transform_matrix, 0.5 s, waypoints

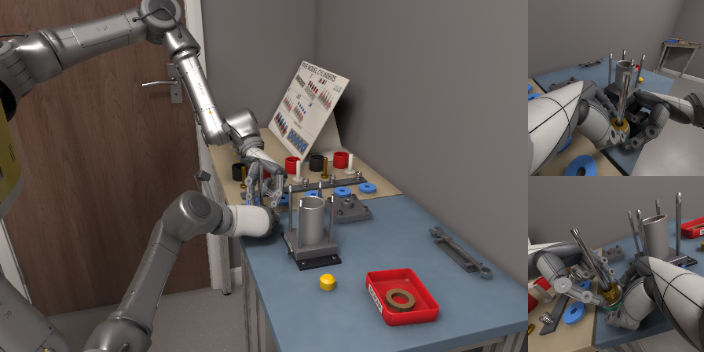R 619 50 15, 32 75 -58, 92 -39 0, 27, tips 14 20 134, 16 78 135, 7 48 68, -11 47 60. L 623 57 48, -35 -51 -78, -82 58 -1, 17, tips 15 -27 135, 16 -72 135, 7 -49 68, -11 -47 60. Base. Camera 444 -741 500, 21 89 -42, 97 -24 -2
right matrix: 0.231 0.920 0.317 0.619 0.536 -0.392 0.747 0.050 0.812 -0.003 -0.584 0.015; gripper: 0.027; thumb: 0.014 0.020 0.134; index: 0.016 0.078 0.135; middle: 0.007 0.048 0.068; ring: -0.011 0.047 0.060
left matrix: -0.454 -0.818 -0.354 0.623 -0.637 0.575 -0.513 0.057 0.623 -0.007 -0.782 0.048; gripper: 0.017; thumb: 0.015 -0.027 0.135; index: 0.016 -0.072 0.135; middle: 0.007 -0.049 0.068; ring: -0.011 -0.047 0.060
base: 0.000 0.000 0.000

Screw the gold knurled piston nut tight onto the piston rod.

right matrix: 0.223 0.924 0.311 0.619 0.542 -0.383 0.748 0.051 0.810 0.002 -0.586 0.014; gripper: 0.011; thumb: 0.017 0.045 0.128; index: 0.020 0.052 0.128; middle: 0.007 0.048 0.067
left matrix: -0.564 -0.694 -0.446 0.622 -0.545 0.720 -0.430 0.057 0.620 0.001 -0.785 0.048; gripper: 0.000; thumb: 0.014 -0.050 0.128; index: 0.019 -0.051 0.128; middle: 0.007 -0.048 0.068; ring: -0.011 -0.046 0.060
